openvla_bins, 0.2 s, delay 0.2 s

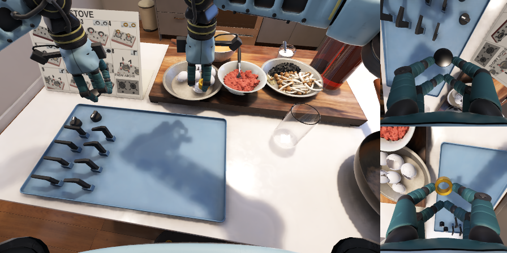R 21 -124 482, -2 56 83, 0 83 -56, 26, tips 19 -21 131, 19 22 131, -19 6 126, -19 -6 126. L -234 -97 463, 2 56 83, -22 -81 55, 29, tips 19 22 130, 19 -23 131, -19 -6 126, -19 7 127. Base. Head 0 55. Camera 523, 0 -57 -82

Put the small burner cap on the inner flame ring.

130 128 128 128 128 128 26 128 128 128 128 128 128 128 128 128 128 128 128 130 128 128 128 128 128 33 128 128 128 128 128 128 128 128 128 128 128 128 130 99 112 128 128
